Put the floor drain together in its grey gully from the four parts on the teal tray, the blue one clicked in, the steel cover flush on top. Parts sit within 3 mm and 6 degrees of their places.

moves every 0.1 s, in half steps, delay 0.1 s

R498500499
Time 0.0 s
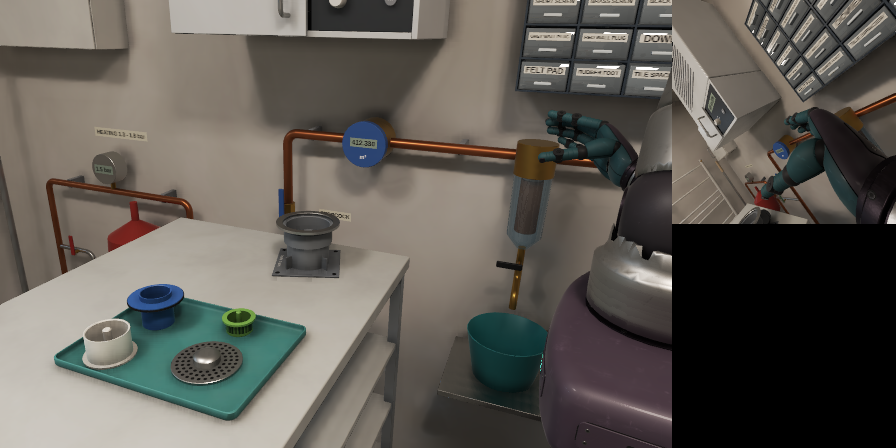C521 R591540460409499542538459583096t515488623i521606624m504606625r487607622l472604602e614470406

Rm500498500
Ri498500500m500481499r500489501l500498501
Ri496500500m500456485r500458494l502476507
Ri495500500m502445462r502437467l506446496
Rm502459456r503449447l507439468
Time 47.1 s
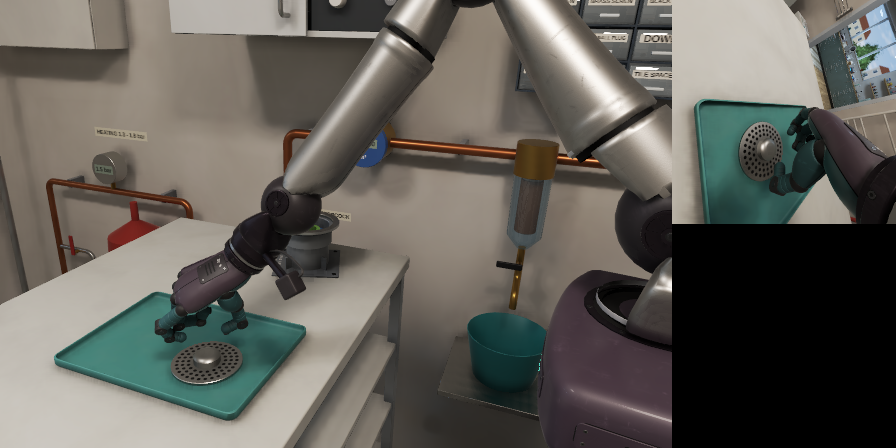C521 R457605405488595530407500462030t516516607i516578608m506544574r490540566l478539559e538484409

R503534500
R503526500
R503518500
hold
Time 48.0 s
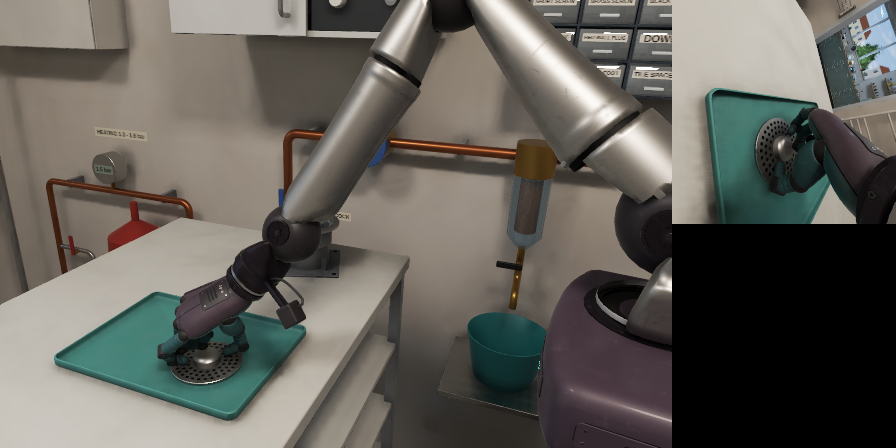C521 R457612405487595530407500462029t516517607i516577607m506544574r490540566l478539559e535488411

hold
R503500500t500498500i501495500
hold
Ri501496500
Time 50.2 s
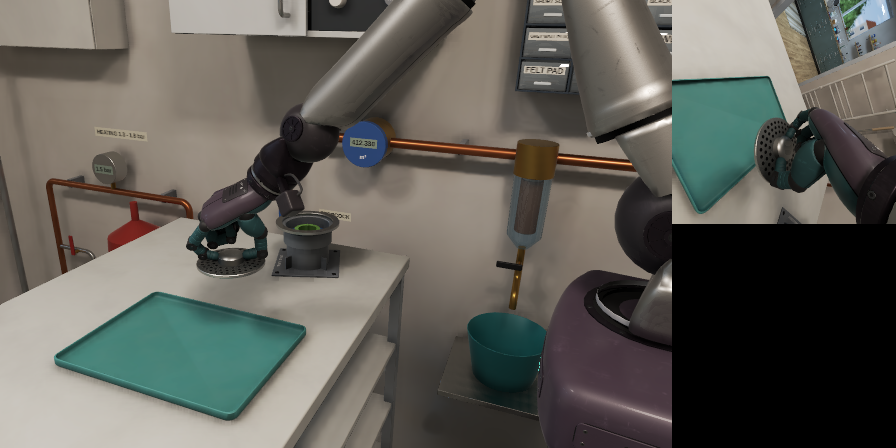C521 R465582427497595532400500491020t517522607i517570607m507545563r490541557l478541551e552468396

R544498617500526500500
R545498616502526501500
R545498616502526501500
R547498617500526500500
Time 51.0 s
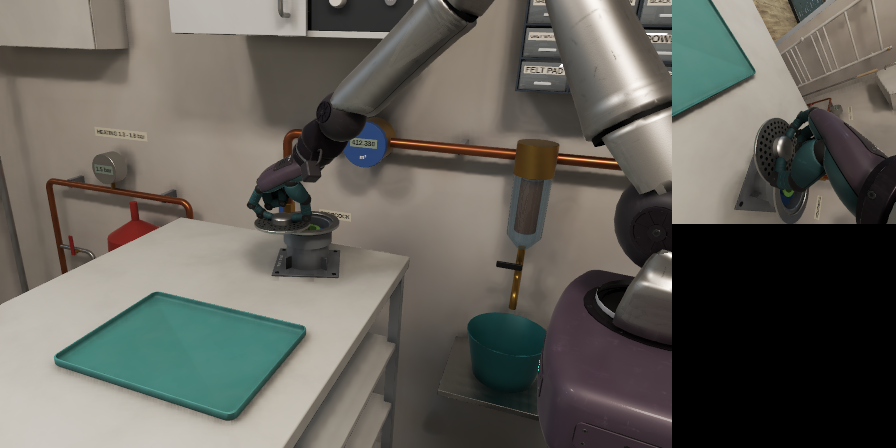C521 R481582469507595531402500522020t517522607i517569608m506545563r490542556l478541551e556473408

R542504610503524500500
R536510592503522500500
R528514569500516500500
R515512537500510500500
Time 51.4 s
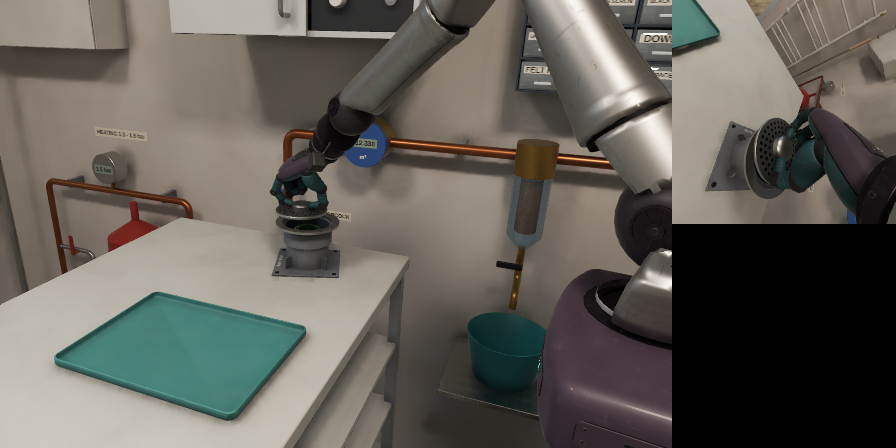C521 R488583489512595530407500537020t517522607i517569608m506545563r490542556l478541551e553477414

hold
hold
hold
hold
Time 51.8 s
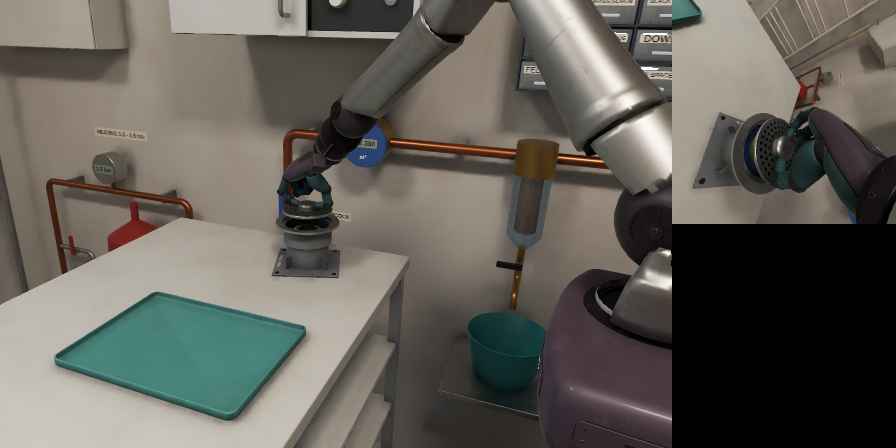C521 R490585494513595529409500541020t517522607i517569608m506545563r490542556l478541551e552480416

hold
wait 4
R503508497
R503520497
R503526497
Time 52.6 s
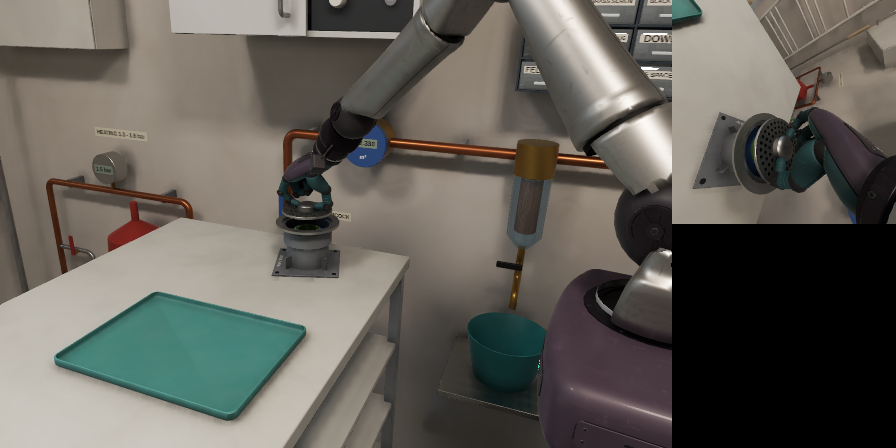C521 R490586494513595530409500541020t517522607i517569608m506545563r490542556l478541551e552480416

R501524498
R500516497
R500514497
R501510498
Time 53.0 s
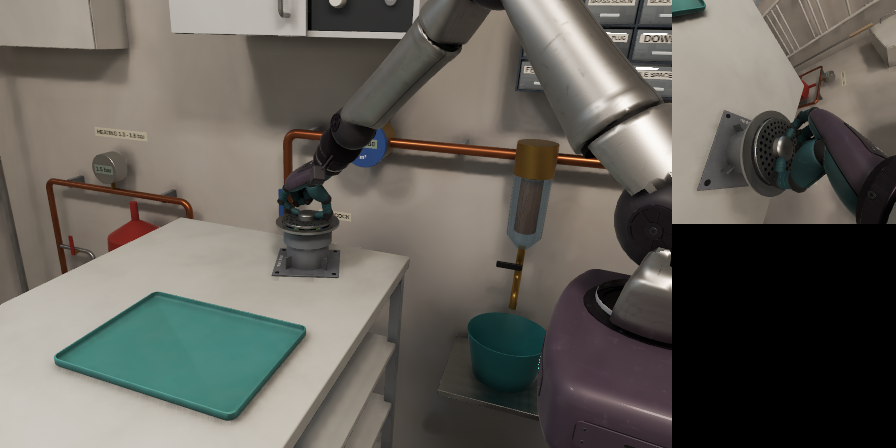C521 R490590494513595530409500541020t517522607i517569608m506545563r490542556l478541551e552482418

R501508498
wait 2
Rt500512496i503487495
Rt500504499i501495499
R503498500t500499500i500501500
R501496498t500496500i499503500
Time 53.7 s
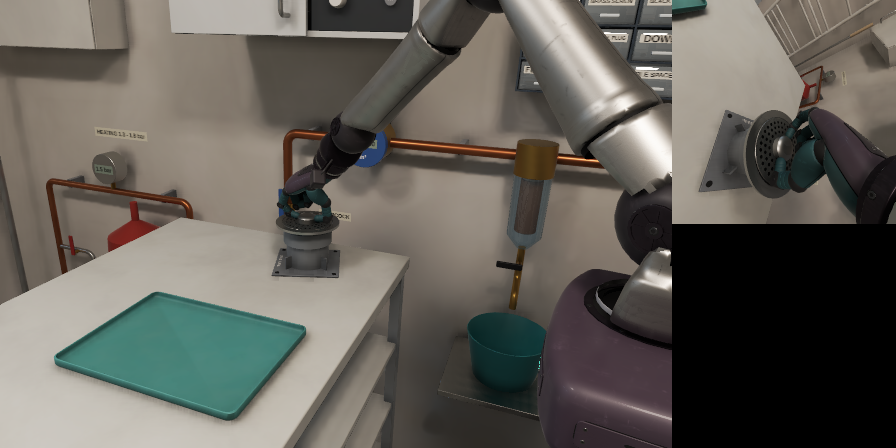C521 R490591494513595530409500541020t517522607i518569608m506545563r490542556l478541551e551482419

R503484500t499495500i499505500
R503468500t499493500i499508499m500499505r500500503l500499502
R505434494t499497500i499506500m500499506r500499504l501498506
R509406487i500503500m500500506r500498507
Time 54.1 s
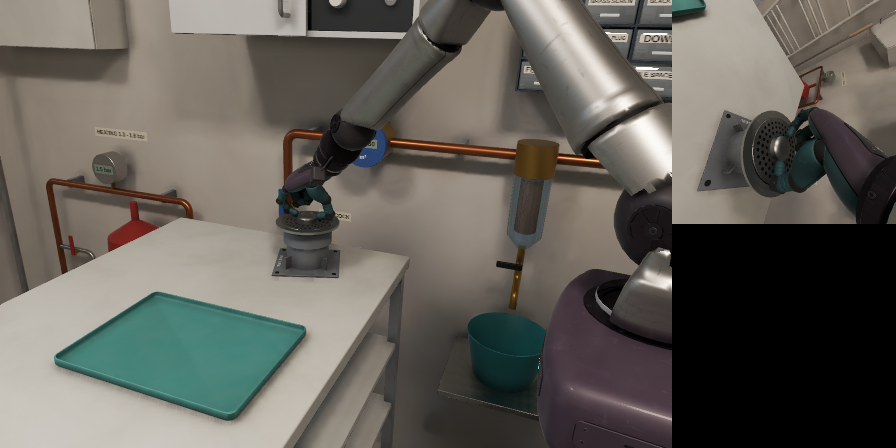C521 R490589494513595530409500541028t516517607i516575608m506545564r490542557l478541552e552481418

R518388473m500500506r500500504l500500502
R531394461t500501500i500499500m500500505r500501503l500500502
R537416455m500499504r500500502
R533440459r500500502
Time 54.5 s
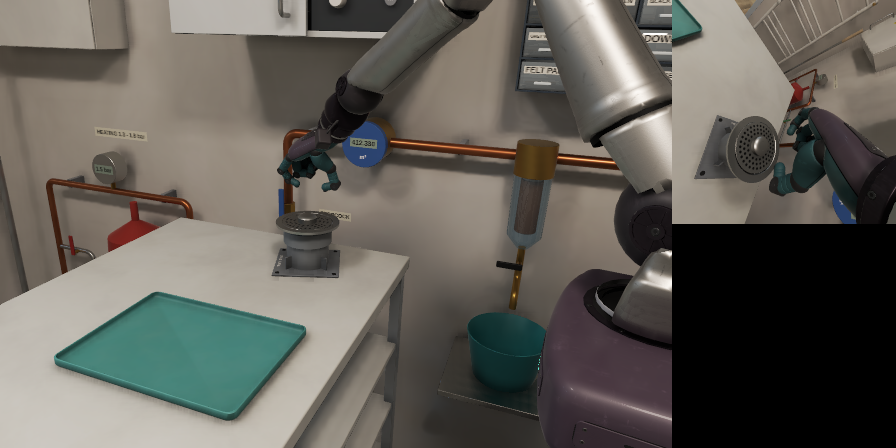C521 R493572490513595530409500540030t516516607i516578608m506544572r490542563l478540557e556472408

R521468473l500500502
Rm500500501r500499501
Rr500499501l501500501
hold
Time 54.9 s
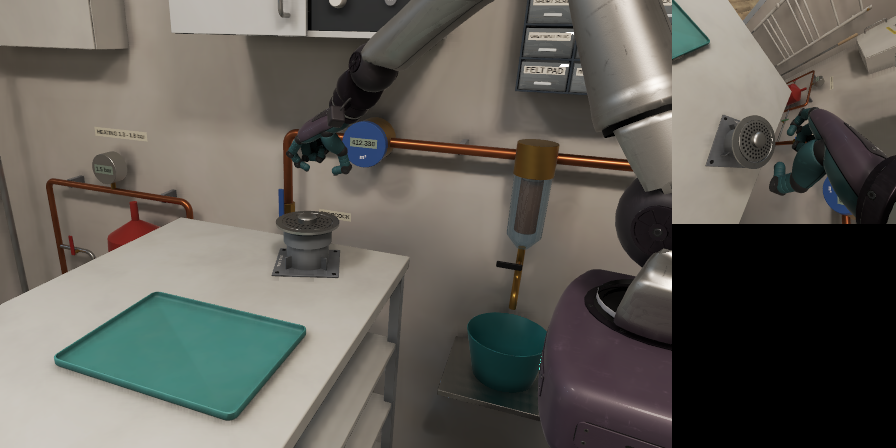C521 R497564485513595530409500541029t516516607i516577608m506543574r490541565l478539559e561467401

hold
hold
hold
hold
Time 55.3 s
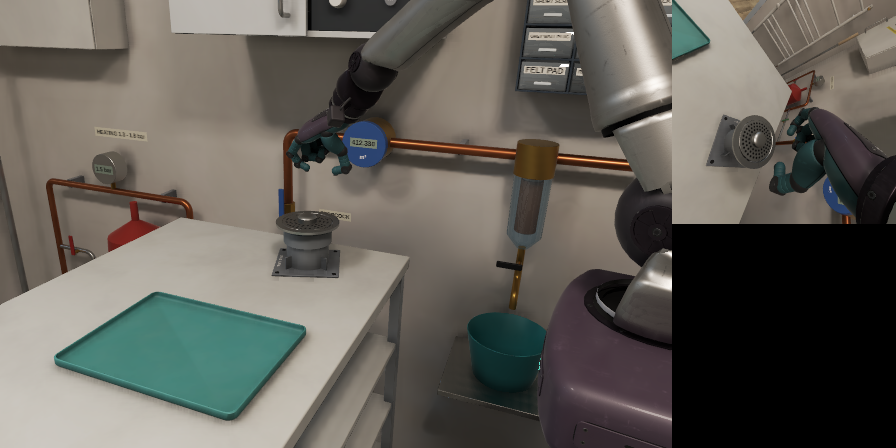C521 R497564485513595530409500541029t516516607i516577608m506543574r490540566l479539559e561467401

hold
hold
hold
hold
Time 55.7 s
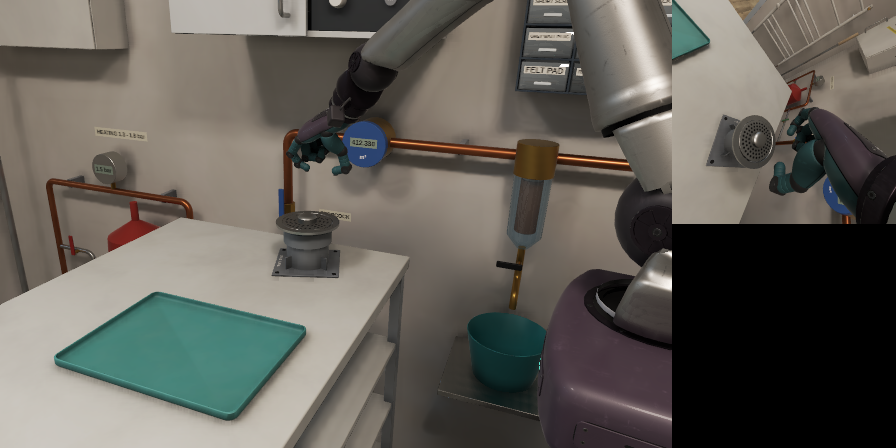C521 R497564485513595530409500541029t516516607i516577608m506543574r490540566l479539559e561467401

done
